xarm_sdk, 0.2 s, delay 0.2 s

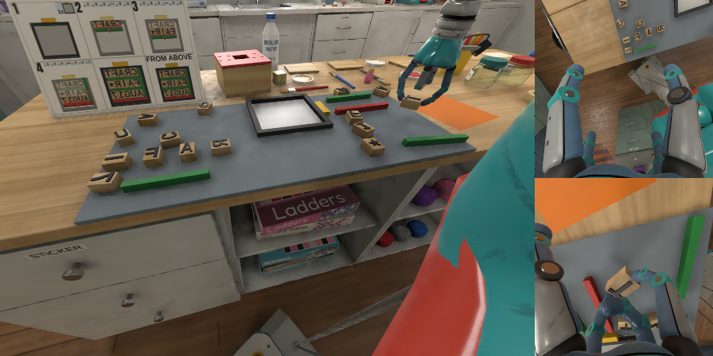R 256 -657 69, 1 0 -100, -7 100 0, 68, tips 0 -98 105, 23 0 124, 0 -17 79, -26 0 127. L 487 63 540, -1 0 -100, 0 -100 0, 126, tips 0 73 123, 73 0 123, 0 -73 123, -73 0 123. Base. Head -42 45. Camera 137 -54 274, 53 -47 -71, -67 -74 0
right.set_servo_cartesian([255.7, -656.6, 69.4, 179.9, 0.3, -175.7])
right.set_gripper_position(456)
right.move_thumb(0.0, -98.3, 105.2)
right.move_index(22.9, 0.0, 124.1)
right.move_middle(0.0, -17.2, 79.1)
right.move_ring(-25.9, 0.0, 126.9)
left.set_servo_cartesian([487.3, 63.0, 540.1, -180.0, 0.3, 0.1])
left.set_gripper_position(850)
left.move_thumb(0.0, 72.7, 123.1)
left.move_index(72.8, 0.0, 123.1)
left.move_middle(0.0, -72.8, 123.1)
left.move_ring(-72.8, 0.0, 123.1)
base.move(0.0, 0.0, 0.0)
head.move(-41.9, 44.9)

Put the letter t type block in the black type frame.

right.set_servo_cartesian([298.8, -633.0, 69.8, 180.0, 0.7, -136.1])
right.set_gripper_position(457)
right.move_thumb(0.0, -97.6, 105.2)
right.move_index(6.4, 0.0, 117.0)
right.move_middle(0.0, -17.3, 78.9)
right.move_ring(-10.1, 0.0, 121.7)
left.set_servo_cartesian([487.3, 63.0, 540.2, -180.0, 0.3, 0.1])
